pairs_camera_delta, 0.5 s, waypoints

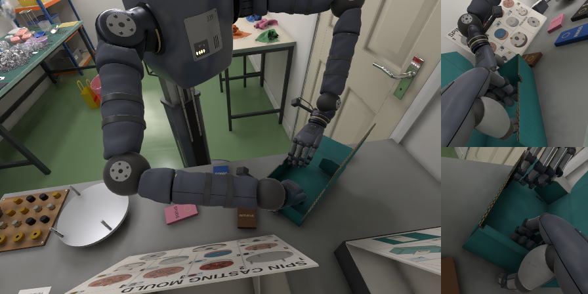R 193 178 667, 10 69 71, 74 -53 41, 58, tips 15 11 125, 21 84 126, 4 83 125, -12 84 122, -27 85 109. L 255 45 735, -16 88 45, 62 -27 74, 22, tips 15 -29 124, 21 -66 126, 4 -65 125, -13 -66 122, -27 -68 109. Base. Camera 634, -9 -69 -71

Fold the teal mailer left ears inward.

R: position x=-1 y=+11 z=+10 rotation rx=-1.2 ry=-1.3 rz=+1.5 grip=+5 thumb thumb_x=+0 thumb_y=+0 thumb_z=+0 index index_x=+1 index_y=+6 index_z=+0 middle middle_x=+0 middle_y=+4 middle_z=+1 ring ring_x=+0 ring_y=+0 ring_z=+0 little little_x=+0 little_y=-1 little_z=+0 | L: position x=+35 y=-42 z=-37 rotation rx=+0.1 ry=-0.2 rz=+0.3 grip=+1 thumb thumb_x=+1 thumb_y=+1 thumb_z=+1 index index_x=+0 index_y=+0 index_z=+0 middle middle_x=+0 middle_y=+0 middle_z=+0 ring ring_x=+0 ring_y=+0 ring_z=+0 little little_x=+0 little_y=+0 little_z=+0 | base forward=+0 left=+0 turn_left=+0.0
